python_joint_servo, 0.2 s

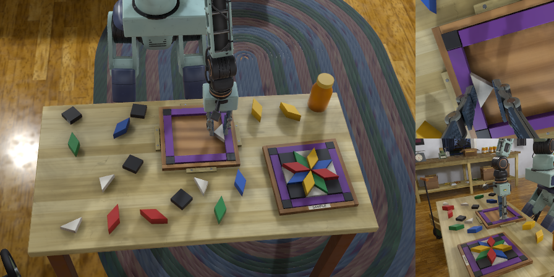R joints -30 37 -7 121 17 22 8, 400 170 41, -1 3 -100, 0 -100 -3, 30. Torso joints 303. Base. Camera 1348 -12 1334, -57 9 -81, 10 99 4
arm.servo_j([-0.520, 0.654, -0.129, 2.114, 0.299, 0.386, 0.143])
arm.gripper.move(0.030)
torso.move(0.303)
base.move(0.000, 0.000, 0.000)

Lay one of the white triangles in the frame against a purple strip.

arm.servo_j([-0.520, 0.652, -0.129, 2.117, 0.300, 0.384, 0.143])
arm.gripper.move(0.024)
